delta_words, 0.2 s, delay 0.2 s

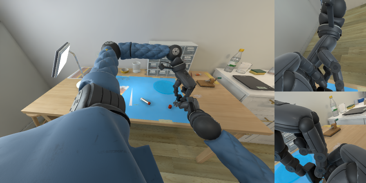R 225 360 356, -41 54 74, 88 0 48, 23, tips 18 28 123, 25 68 125, 6 66 124, -14 43 56. L 227 322 361, 0 100 0, -65 0 76, 11, tips 15 -25 123, 25 -60 124, 6 -44 68, -13 -40 60. Camera 473, 0 62 78, 100 0 0

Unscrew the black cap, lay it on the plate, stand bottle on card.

R right 1 near 1 tipaway 0 close 14t505539482i498478492m500479491r500500500 L left 2 away 2 ccw 38 close 11t507462484i497536478m500500496r500499497
